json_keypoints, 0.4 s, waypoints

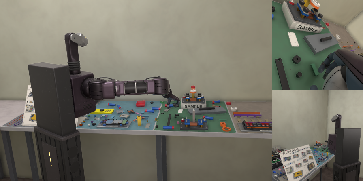R 597 -256 78, 3 4 -100, 91 -42 1, 18, tips 14 18 90, 14 60 91, 5 37 62, -8 34 56, -18 33 50. Base. Camera -821 -1207 669, 72 64 -26, 65 -75 -5
{"arm": {"points": [594.0, -260.1, 197.9, 580.0, -247.7, 77.9, 614.2, -263.4, 78.2], "thumb": [13.8, 18.1, 90.3], "index": [13.9, 60.0, 91.1], "middle": [5.0, 36.6, 62.3], "ring": [-8.3, 33.5, 55.8], "little": [-17.9, 32.7, 50.5]}, "base": [0.0, 0.0, 0.000]}

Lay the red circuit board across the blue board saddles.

{"arm": {"points": [595.0, -261.6, 197.0, 580.6, -249.0, 77.0, 615.1, -264.8, 77.2], "thumb": [13.9, 17.9, 90.3], "index": [13.6, 60.2, 91.1], "middle": [5.0, 36.6, 62.6], "ring": [-8.4, 33.6, 55.7], "little": [-17.7, 32.7, 50.6]}, "base": [31.5, -54.6, 0.030]}
